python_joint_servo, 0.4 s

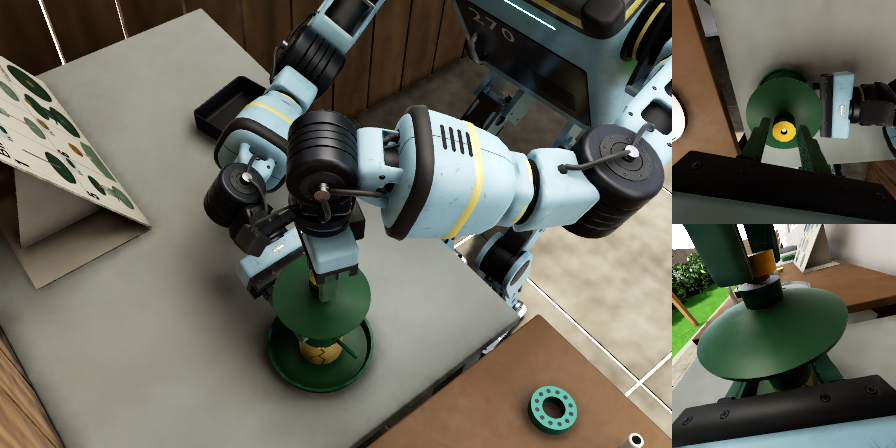R joints 87 -1 -42 51 -84 59 -69, 646 120 84, 7 95 -31, 100 -8 0, 59. L joints 125 13 -77 56 85 -103 -162, 647 120 191, 0 0 -100, -42 -91 0, 38. Torso joints 336. Camera 948 444 889, -42 -42 -80, -73 68 2
right.servo_j([1.521, -0.018, -0.725, 0.890, -1.460, 1.024, -1.209])
right.gripper.move(0.059)
left.servo_j([2.185, 0.230, -1.349, 0.973, 1.481, -1.800, -2.832])
left.gripper.move(0.038)
torso.move(0.336)

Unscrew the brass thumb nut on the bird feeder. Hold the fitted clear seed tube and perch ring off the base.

right.gripper.move(0.044)
left.servo_j([2.185, 0.230, -1.349, 0.972, 1.481, -1.801, -2.833])
left.gripper.move(0.000)
